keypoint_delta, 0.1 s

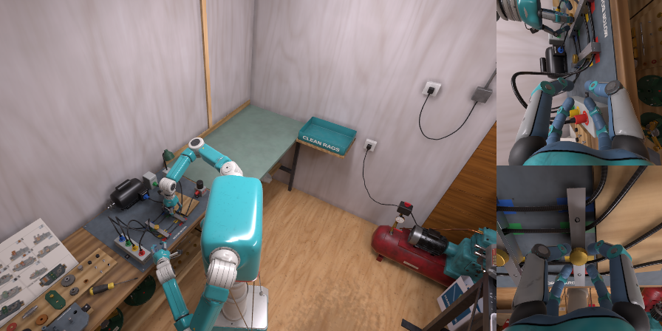R -395 1312 1092, 0 100 -1, 98 0 19, 37, tips 0 -26 123, 26 0 123, 0 25 123, -25 0 123. L -406 1281 826, -39 34 86, 80 59 13, 27, tips 0 20 123, 20 0 123, 0 -20 123, -20 0 123. Base. Camera 2226, 2 65 76, 100 -4 0

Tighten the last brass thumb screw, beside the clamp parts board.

R500503500513500487484501513t500505500i495500500m500495500r506500500 L500500500504502501497497499t500500500i500500500m500500500r500500500 B500500500
